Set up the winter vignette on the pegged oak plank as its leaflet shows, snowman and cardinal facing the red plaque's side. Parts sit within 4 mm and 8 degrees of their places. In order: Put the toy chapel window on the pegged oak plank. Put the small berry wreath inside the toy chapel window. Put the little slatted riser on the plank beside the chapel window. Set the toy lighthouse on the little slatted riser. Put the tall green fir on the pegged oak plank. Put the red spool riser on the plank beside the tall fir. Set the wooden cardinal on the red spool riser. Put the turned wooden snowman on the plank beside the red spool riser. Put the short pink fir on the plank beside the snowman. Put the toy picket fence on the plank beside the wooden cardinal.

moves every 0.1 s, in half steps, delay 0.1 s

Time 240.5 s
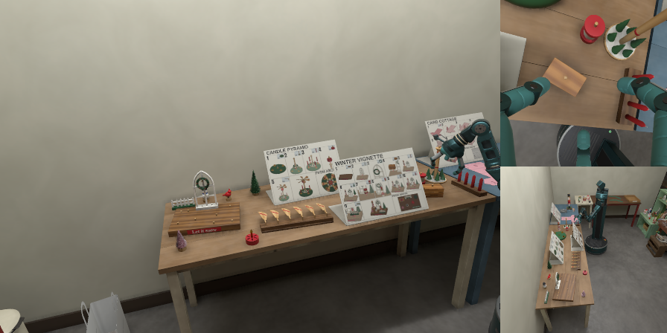C521 R720658587510594533599494487093t500445652i547527652m453527653e760654534

R469580530470514493500
R481560518488506497500
R490534508
hold
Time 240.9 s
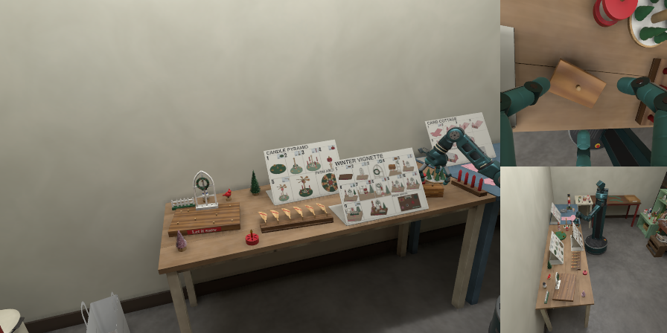C521 R716672591516597518597487482093t500445652i547527652m453527653e760652537

hold
hold
R500500500
R499504502
R492528507
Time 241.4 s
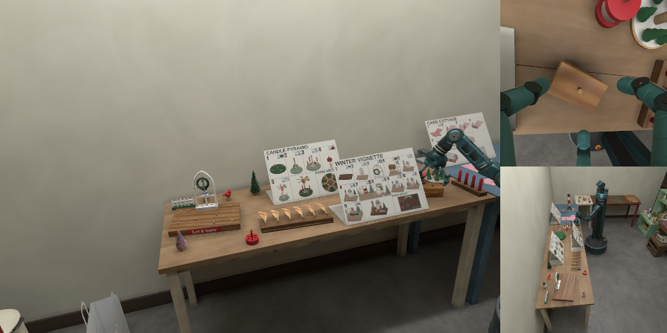C521 R715672591516597519598488482093t500445652i547527652m453527653e760652537

R485552513499500502500
R486558511
R492552507t500503500i497498500m502499500
R497540503t500505500i495497500m504498500
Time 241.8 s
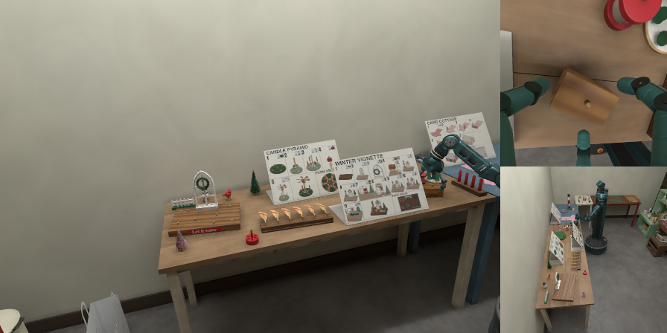C521 R713682593515597518598488482093t500445652i547527652m453527653e761654535

R498526499t500505500
R500512500t500501500i499499500m501500500
R500504500t500505499i493496499m507496499
Rt500501500i499499500m502499500
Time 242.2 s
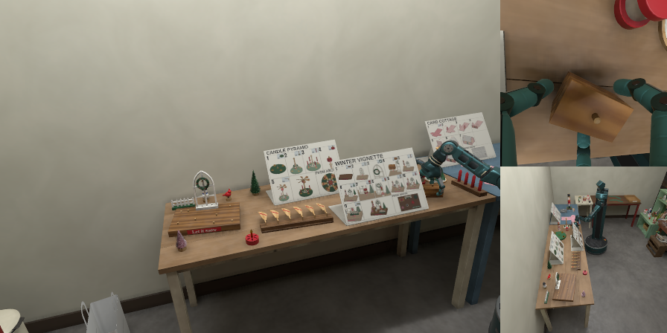C521 R713687593515597519598488482084t500450652i543525652m456525653e762655534

Rt500504500i495497500m505497500
Ri499499501m501499500
Rt500507500i494496500m506496500
Rt500510500i496498500m504497500
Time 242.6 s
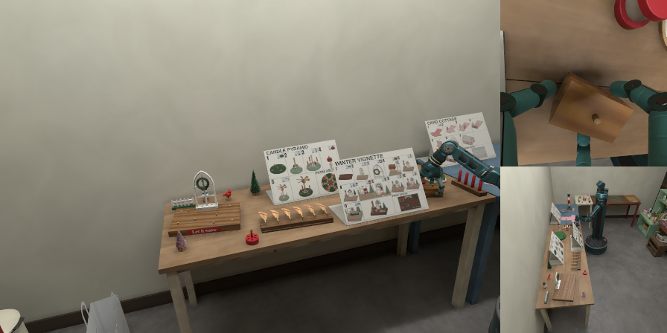C521 R713687593515597519598488482073t500455652i538522652m461523652e762655534

Rt500505500i496498500m504498500
Rt500505500i496498500m504497500
Rm504497500
Rt500506499i493496499m507496499
Rt500512497i486492496m515491496
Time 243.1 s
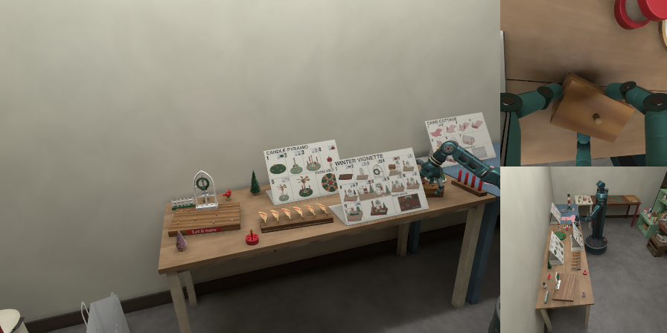C521 R713687593515597519598488482062t500462652i534520652m465520653e762655534

Rt500516495i480488493m521488492
Rt500513496i482490494m519489493
Rt500509497i486492495m515491495
Rt500506499i489494497m512493497
